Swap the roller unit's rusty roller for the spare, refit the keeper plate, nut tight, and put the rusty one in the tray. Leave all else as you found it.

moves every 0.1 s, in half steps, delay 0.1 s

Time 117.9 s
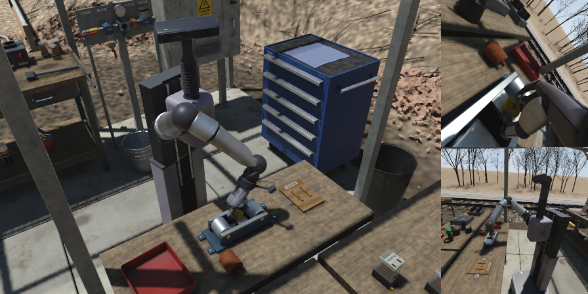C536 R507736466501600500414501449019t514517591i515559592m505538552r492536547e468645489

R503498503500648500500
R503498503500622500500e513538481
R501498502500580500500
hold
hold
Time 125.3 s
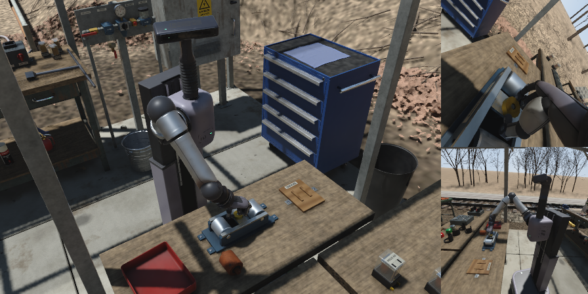C536 R508736465500600500596500527019t513517591i514560592m505537553r492535548e450637490

R496500501501648502500t501504498i501494498
R496500501501646502500t501505498i501493498
R496500501500646503500t501506498i501493497
R496498501498646501500t501507498i501491497
R497498503498646501500t501508498m500500499
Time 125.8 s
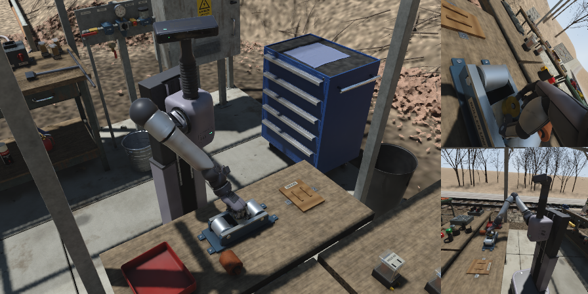C536 R508736465500600502575501434019t513517591i514559591m505538553r492536547e437639487

R497498503497646500500
R497498503497646500500
R500500503498648501500
R500500503498648501500
R500500503498648501500
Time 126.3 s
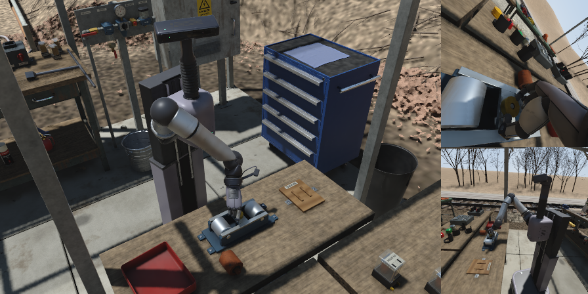C536 R507736465501600501485501401019t514516591i514559591m505538552r492536547e455640489

R500500503498646501500
R500500503500646500500
R501500502500646500500
R501500502500648500500
R501500502500648500500
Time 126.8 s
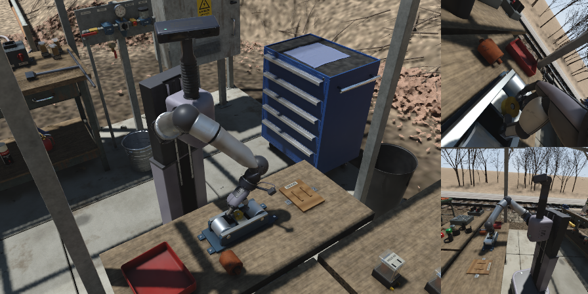C536 R507736466501600500409501458019t513516591i514559591m505538552r492536547e469647488

R500500500500624500500
R500500500500580500500
R499500498500540500500
hold
hold
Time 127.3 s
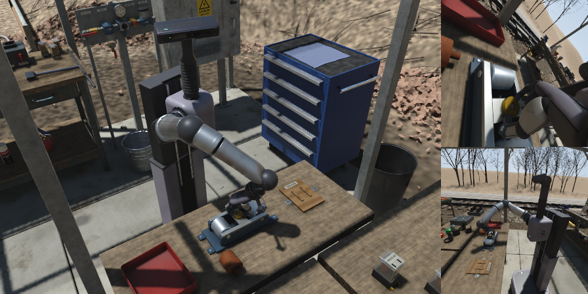C536 R508736467500600500405500530019t513516591i514559592m505538552r492536547e472654484

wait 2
Rt501504499i501496499
R496498498499498498500t501500500i500499500
R496498498499484498500t500498500i500501500
R496498498499464498500t499497500i499503500
R496498498499428498500t499496500i499504500e501476517
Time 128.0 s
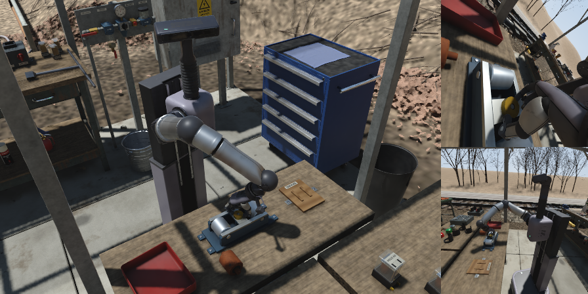C536 R508736467500600500405500531021t514515592i514560592m505538552r492536547e472654484

R497498497499396498500t498494500i499507500m500499502r500499502
R499498498500372500500t498495499m500499506r500499504
R500498500500362500500t499499499m500498506r500498505
R500498500500358500500t501502499m500499506r500499505
R500498500500358500500m500501504r500499504
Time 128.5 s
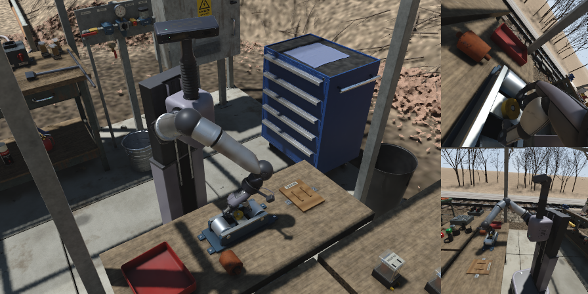C536 R507736466501600500406501466030t511509591i513567592m505536557r492534551e470648488

R500498500500358500500m500501503
R501498502500356500500m500501502e424464502
R503498500500356500500r500500501
R503498500500356500500
R501498502500358500500
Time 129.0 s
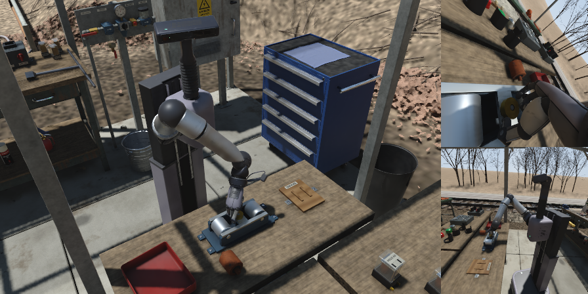C536 R507736465500600501465501406028t513511591i513567592m505537562r492533555e457641488

R503498503499358498500
R504500505499358498500
R504500505499356498500
R504500505499356498500
R505498503499356498500
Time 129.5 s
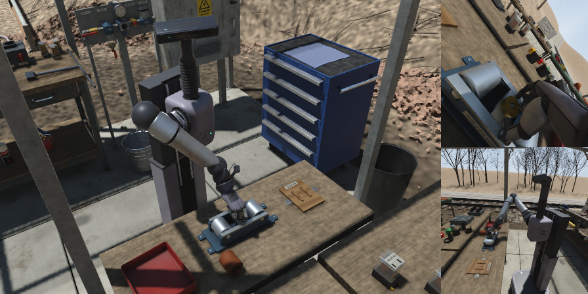C536 R507736465499600501557502418028t513511591i513567592m505537562r492534555e437641486

R506496501497358497500
R505494503499358498500
R502496506500356500500
R498498507501356502500
R496500508501356502500e563546470
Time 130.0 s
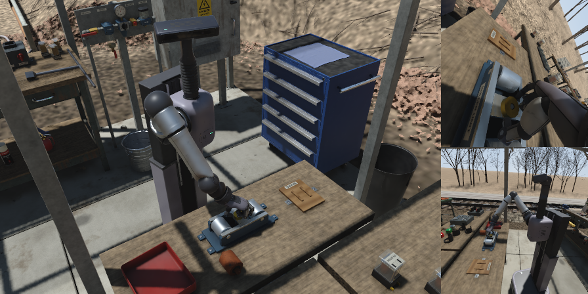C536 R509736465500600499599500510028t513511591i513567592m505537562r492534555e449636492

R498500507501358502500e564552468
R498498507501358502500
R498498507501358502500
R498498507501358502500e570552487
R497500505501358502500
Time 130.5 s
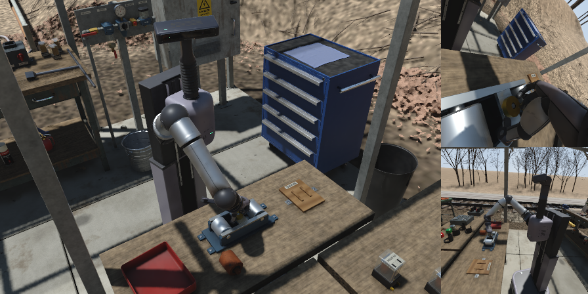C536 R508736465501600499547501588028t513511591i513567592m505537562r492534555e461645486

R498498507501358502500
R498498507501366502500
R498498504501402502500
hold
R500498503500476500500
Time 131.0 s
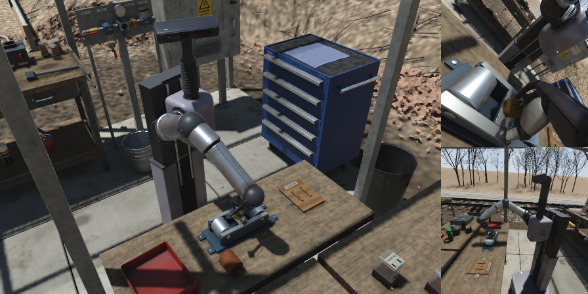C536 R508736466501600500465501593028t513511591i513567592m505537562r492534555e473652487

hold
R500498503498498501500
hold
Rt501503500i501496500
Rt501505500i501495500
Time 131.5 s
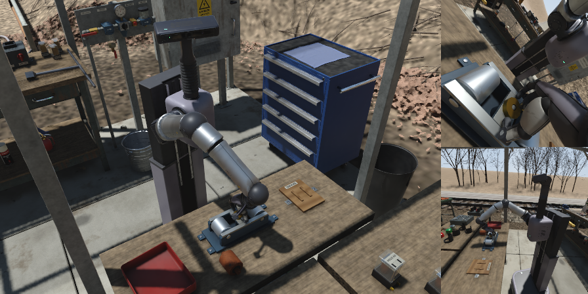C536 R508736466500600500449500586028t513511591i513567592m505537562r492534555e475653487

Ri501495500
Rt500503500i500495500
Rt500498500i501495500
Ri501495500
Rt500501500i500498499
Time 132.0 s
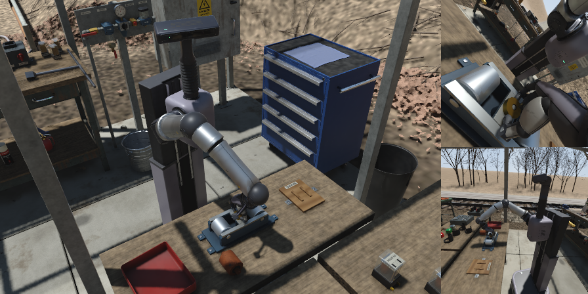C536 R508736466500600500450500586021t513515591i514560592m505537562r492534555e475653487

Rt500507499i500494497m500500498r500500498
Rt501511497i502490495m500500497
Rt501510497r500500497
R501498502500506500500t501512497i502487495m500500497
R500498500500542500500t501511497r500500498
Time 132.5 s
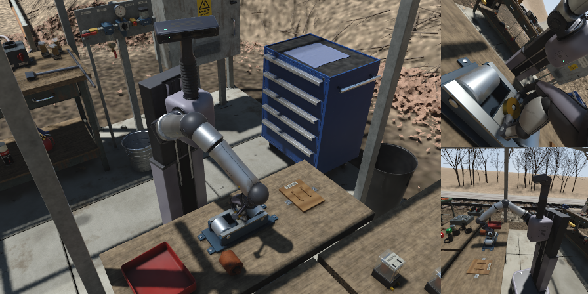C536 R508736466500600500450500586019t514516590i515559592m505537560r492534553e475653487

R500500500499584498500m500500497r500500498
R503500500499616498500r500500498
R502500499500632500500
R502500499500640500500m500500498r500500498
R502500499500642500500e428454507
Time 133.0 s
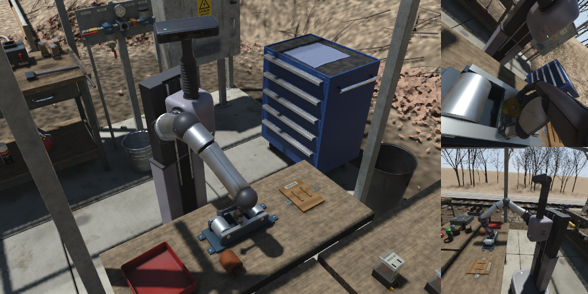C536 R508736466500600499489501599019t514517591i514559592m505537556r492534550e468650485

R500500497500642500500
R500500497500642500500t500510497m500501498r500501499
R499500496500642500500e437448530
R499500496500642500500
R497500497500642500500r500501499
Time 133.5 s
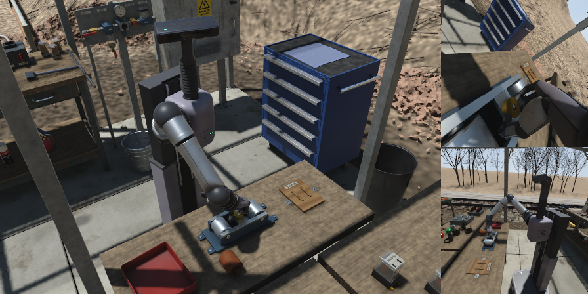C536 R508736466500600499580501560019t514517591i514559592m505538553r492534548e454641487

R497498497500642500500
R496500498500642500500
R496500498501640502500e413524475
R494500499501640502500t498511496r500501499
R494500499501640502500
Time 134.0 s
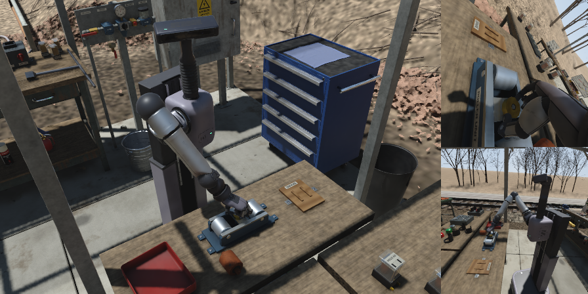C536 R508736465500600500597500477019t515517591i514559592m505538553r492535547e440637490

R494500499501640502500
R494500499498640501500
R493500501498640501500
R494500502498634501500
R494500502498598501500
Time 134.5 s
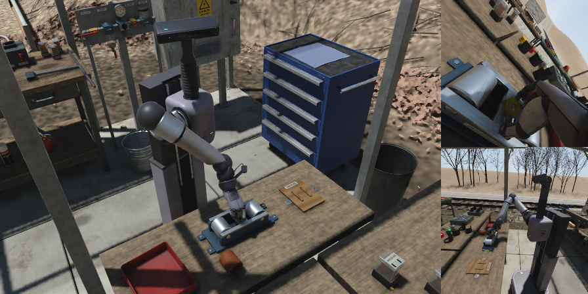C536 R508736465500600501530501405019t513517591i514559592m505538553r492536547e444641486

R496500501498558501500
R496500501
hold
hold
hold
